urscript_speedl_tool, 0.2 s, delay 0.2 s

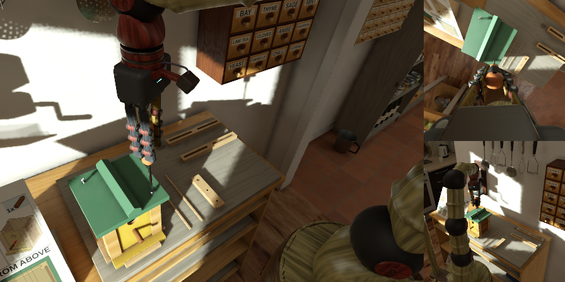R -86 380 395, 1 100 -1, 38 0 93, 31. Base. Camera 739, 7 67 74, 100 -10 0

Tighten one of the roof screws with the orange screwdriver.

speedl(in_tool([0.003, -0.003, 0.000, 0.04, -0.03, 1.98]), a=5)
rq_move(255)
set_base([0.000, 0.000, 0.00])
